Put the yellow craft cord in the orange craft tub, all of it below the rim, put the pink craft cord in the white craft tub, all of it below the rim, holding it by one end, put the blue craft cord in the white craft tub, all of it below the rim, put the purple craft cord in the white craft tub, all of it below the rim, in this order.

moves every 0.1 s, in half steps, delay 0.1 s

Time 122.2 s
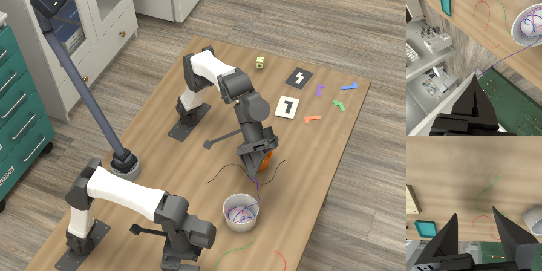C549 R457848436505600500516499599075 L513809474528571436539553575000

L376540549533494514500
L442566538539494514500
L511592525543496515500
L557604516541496515500
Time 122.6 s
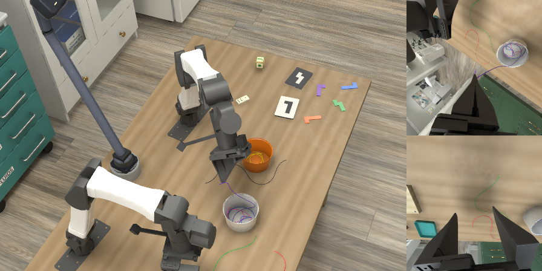C549 R457848436505600500516499599075 L494814477521580444538546580000

L578606507537496514500
L565588513
L534550518519502508500
hold
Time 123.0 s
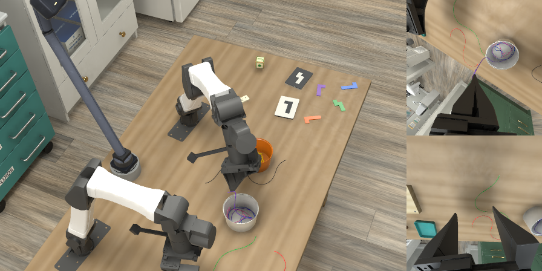C549 R457848436505600500516499599075 L502828478518589459532534588000

hold
hold
hold
hold
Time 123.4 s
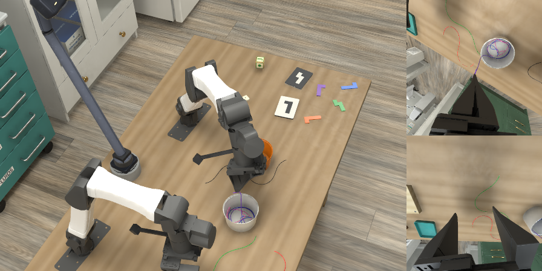C549 R457848436505600500516499599075 L504829479517591462532532589000

L497506512
L497512528504504502500
L491528559510506505500
L486538593513506506500
L489538616511504505500
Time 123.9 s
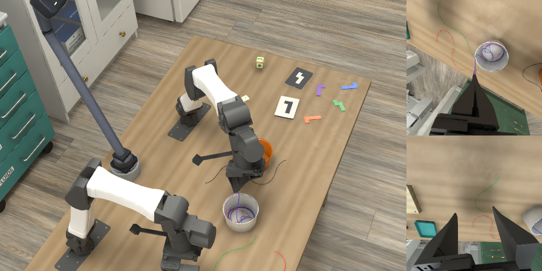C549 R457848436505600500516499599075 L502835484514594468532526591000

L495540620510500505500
L500564591511492507500
L505592549517486510500
L507608487521486510500
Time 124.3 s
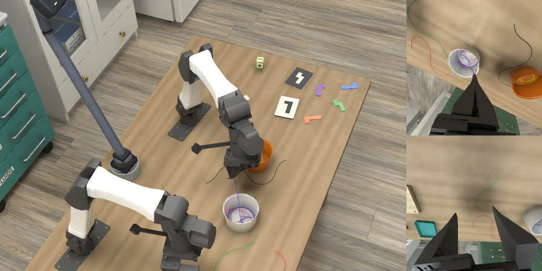C549 R457848436505600500516499599075 L500843502510597479529518594000

L507612436523486509500
L506622406523484509500
L504618394522482504500
L496606405514482504500
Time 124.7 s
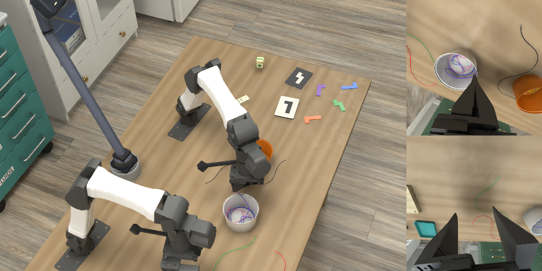C549 R457848436505600500516499599075 L502859496506599490524509597000

L494592425508482501500
L495574451506484501500
L499558470
L503538476500490498500
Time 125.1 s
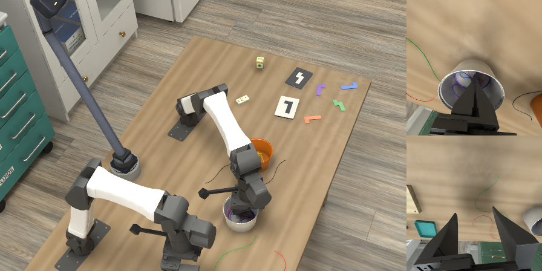C549 R457848436505600500516499599075 L500872486504600496518503598000

hold
hold
hold
hold
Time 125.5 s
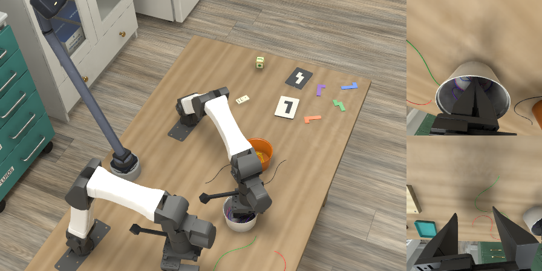C549 R457848436505600500516499599075 L501874485504600496516503599000

L502512484498498496526
hold
hold
hold
hold
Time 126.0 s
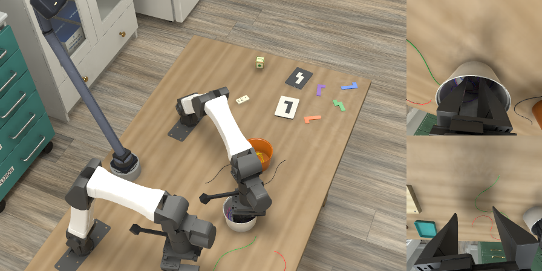C549 R457848436505600500516499599075 L501874485504600496515503599026

hold
L499486492500498498500
L496456496502498500500
L496412498500496500500
L497374506498494500500
L498360532498486500500
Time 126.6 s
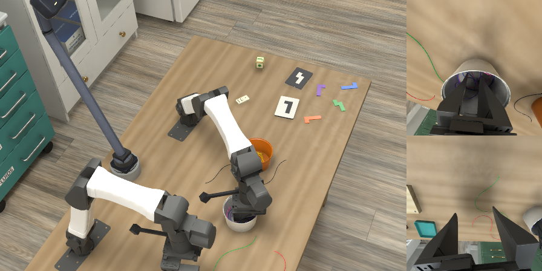C549 R457848436505600500516499599075 L501870484505600494515505599026

L501362566498480500500
L512386608504474502500
L527404636506470501500
L543434660506468501500
